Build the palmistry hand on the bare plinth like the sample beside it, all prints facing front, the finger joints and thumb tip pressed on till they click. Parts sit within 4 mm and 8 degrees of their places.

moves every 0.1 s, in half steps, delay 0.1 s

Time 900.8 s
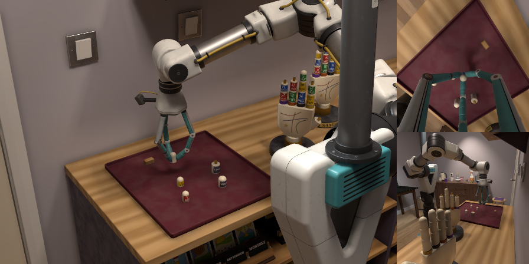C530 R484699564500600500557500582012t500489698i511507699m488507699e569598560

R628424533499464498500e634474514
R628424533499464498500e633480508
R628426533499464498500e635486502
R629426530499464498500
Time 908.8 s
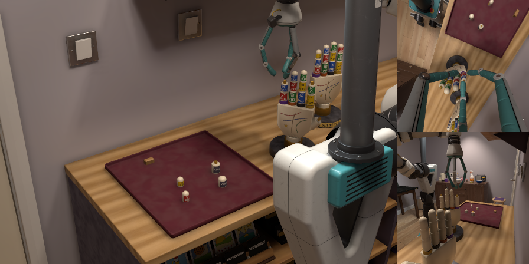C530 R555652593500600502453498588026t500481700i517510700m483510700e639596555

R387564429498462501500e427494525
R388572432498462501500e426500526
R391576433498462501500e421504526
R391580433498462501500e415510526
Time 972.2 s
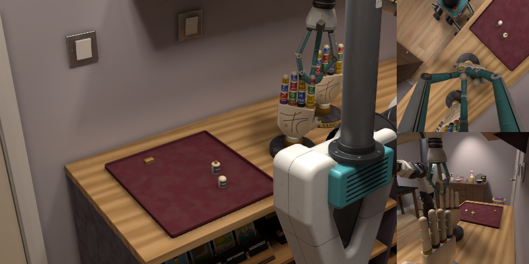C530 R580658597494600492428502569012t500488698i514504699m493508697e655610550

hold
hold
hold
hold
hold
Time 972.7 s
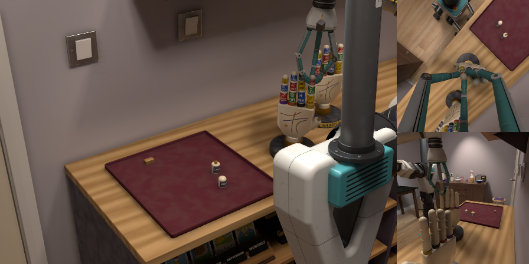C530 R580658597494600492428502569012t500488698i514505699m493508697e655610550

Rt500510497i485493495m511491496
Rt500499500i500500501m500500501
Ri501500500m499500500
Rt500499500i501501500m499501500
Rt500499499i501501499m498501499
Rt500498500i501501500
Rt500498500
Rt500499500
R498484496t500499501i501501500m497500501
R496460497t500498501i500502500m495500502
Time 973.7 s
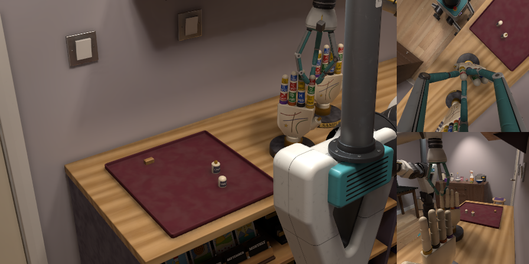C530 R580658597495600492428502569019t500484698i517506699m490510697e655610550

R486432503504498498500t500497501i500503500m495500502
R469408513511496495500m496500501e454442511
R454416520513496491500t500498501e443438515
R453444521513496491500i500501500
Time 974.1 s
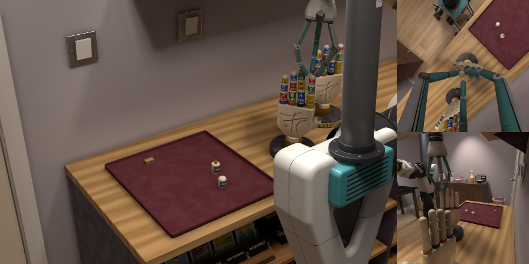C530 R578650598495600493427501568024t500481699i517509700m485510699e652606551

R463476516510496493500m499500500
hold
hold
R498498496502500499500
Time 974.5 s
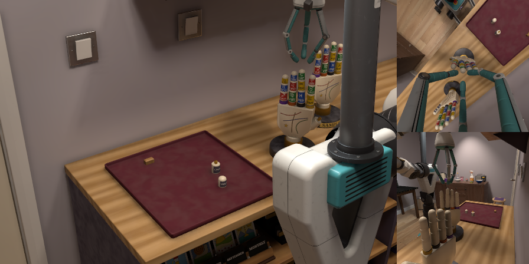C530 R572643601500600499426500567026t500480700i517510700m483510699e645599553

hold
hold
Rt500503500i498499500m502499500
Rt500506500i496497500m507496500
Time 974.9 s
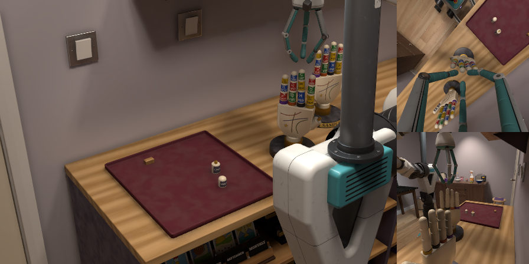C530 R572643602500600500426500567026t500480700i517510700m483510699e645599553

R499498498i496497500m508495500
Rt500506500i496497500m504498500
Rt500505500i495498500m503498500
Rt500503499i496498499m503498499
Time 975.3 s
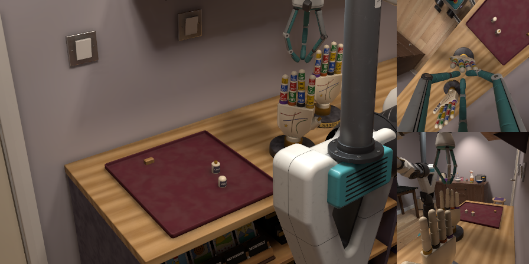C530 R572643602500600500426500567013t500487700i513507700m490506699e645599553

Rt500509496i488493495m513492495
Rt500501500i499499500m500500501
Rm497502502
Rt500497502
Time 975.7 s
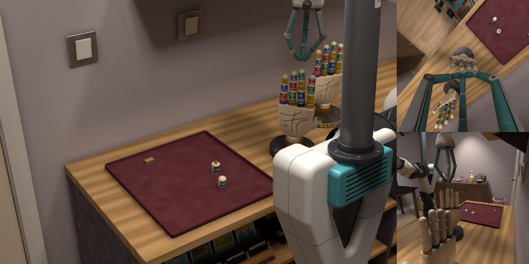C530 R572643602500600500426500567000t500493698i506503698m495502698e645599553

hold
hold
R500514491
R503530487i500501500
R503538487
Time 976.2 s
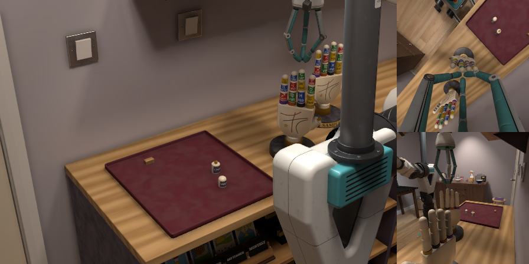C530 R572644602500600500426500567006t500490700i508504699m492505700e645600553

R502532490
R500524491
R502518490
R504514489
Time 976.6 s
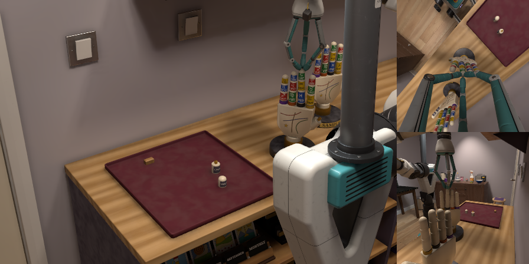C530 R572650600500600500426500567006t500490700i508505699m492505700e647603553

R506514486
R505518488
R505524488i500500501
Rt500501499
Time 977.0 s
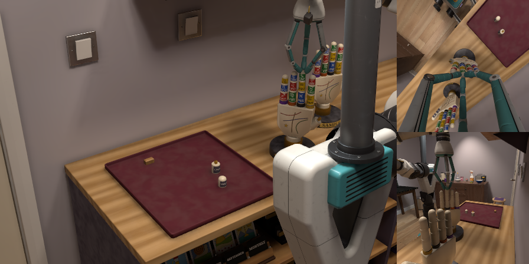C530 R573651599500600501426500567007t500489700i509505699m492505699e648604552

hold
R502512499m499501501
R502502499t500505499i495497499m504498499
R502492499t500507498i492496498m508496498
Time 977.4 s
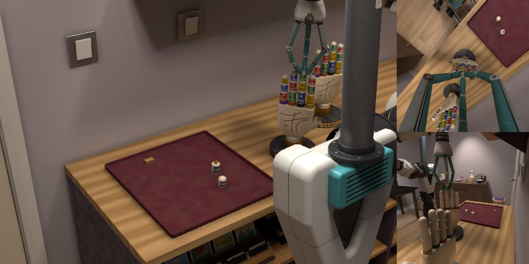C530 R573651598500600501426499567007t500489699i509505699m491505698e649605552

R501480497
R501466497i492496497e495484498
R500456496m507496497e494480496
R500462496t500496501i503502501m497502501
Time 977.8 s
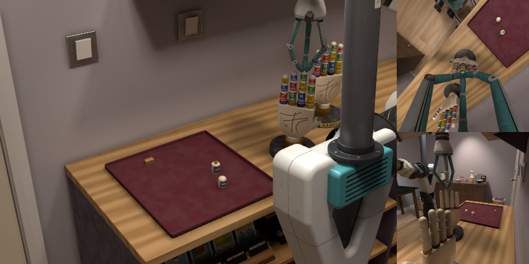C530 R574649599500600500426500567000t500494698i505503698m495503698e648604552

Rt500496502
R498490496
hold
hold
